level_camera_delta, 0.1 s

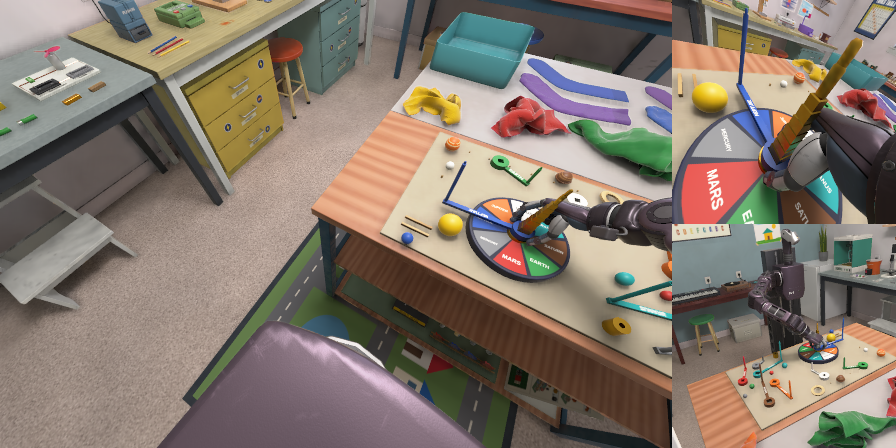R 410 473 284, -32 95 -3, -13 -1 99, 46, tips 12 9 104, 21 67 105, 6 68 105, -9 36 47, -18 35 43. Base. Camera 522, 0 85 53, 100 0 0

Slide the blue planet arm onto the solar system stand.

R500500500500500500511t500496500i499505500m500505500r500498505l500498504 B500500500
